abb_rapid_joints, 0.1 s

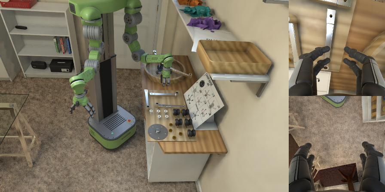R joints 52 -20 76 56 122 145 39, 325 -512 975, 0 0 -100, 86 52 0, 126, tips 18 -74 147, 18 74 147, -18 74 147, -18 -74 147. L joints 5 -8 32 89 118 149 76, 451 236 902, 0 2 -100, -80 61 1, 35, tips 18 25 146, 18 -26 146, -18 -26 147, -18 26 147. Torso joints 788. Base. Camera 1225 -994 1978, -47 59 -65, 74 67 7
T_ROB_R: MoveAbsJ [52.1,-20.5,75.7,56.0,122.4,144.7,39.2], vmax, fine, tool0;
T_ROB_R: g_MoveTo 126.1;
T_ROB_R: Set_thumb [18.4,-73.8,146.7];
T_ROB_R: Set_index [18.4,73.7,146.7];
T_ROB_R: Set_middle [-18.4,73.7,146.7];
T_ROB_R: Set_ring [-18.4,-73.7,146.7];
T_ROB_L: MoveAbsJ [5.4,-8.3,32.1,89.1,118.3,148.7,76.2], vmax, fine, tool0;
T_ROB_L: g_MoveTo 35.1;
T_ROB_L: Set_thumb [18.4,25.5,146.1];
T_ROB_L: Set_index [18.4,-25.6,146.2];
T_ROB_L: Set_middle [-18.4,-26.0,146.6];
T_ROB_L: Set_ring [-18.4,26.3,146.9];
Set_torso [787.7];
Set_base [0.0,0.0,0.0];

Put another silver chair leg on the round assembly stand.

T_ROB_R: MoveAbsJ [52.1,-20.5,75.8,56.0,122.4,144.8,39.1], vmax, fine, tool0;
T_ROB_L: MoveAbsJ [1.2,-4.2,25.5,88.3,125.5,140.9,80.6], vmax, fine, tool0;
T_ROB_L: g_MoveTo 35.2;
T_ROB_L: Set_thumb [18.4,25.6,146.2];
T_ROB_L: Set_index [18.4,-25.5,146.3];
T_ROB_L: Set_middle [-18.4,-25.9,146.6];
T_ROB_L: Set_ring [-18.4,26.3,147.0];
Set_base [0.0,-0.2,0.0];
